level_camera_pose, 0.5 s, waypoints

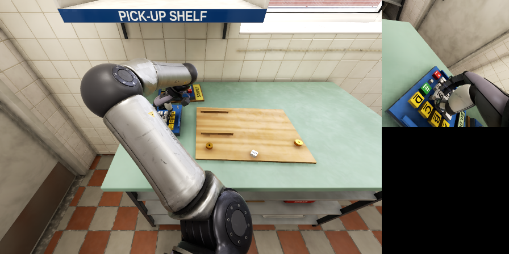R -110 397 461, 0 100 0, -100 0 2, 16, tips 13 25 104, 20 53 105, 4 53 105, -9 36 46. Base. Head -67 45. Camera 458, 0 70 71, 100 0 0
R473599365500600500400500502016t500500500i500500500m500500500r500500500 B500500500 E500500

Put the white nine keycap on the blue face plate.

R473602365500600500400500505001t501509498i499495499m500496498 E502500
